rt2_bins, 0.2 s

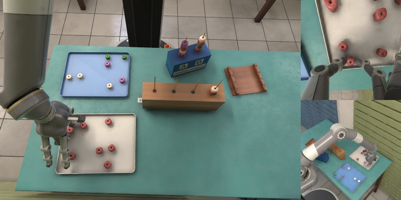R 701 -133 829, 5 0 -100, 100 8 5, 21, tips 0 -24 176, 30 124 158, 0 21 178, -30 124 158. Base. Camera 797 184 1512, -36 -5 -93, -17 98 1

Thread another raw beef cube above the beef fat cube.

0 128 128 129 128 128 128 249 128 131 127 128 124 131 128 123 126 128 124 131 128 128 128
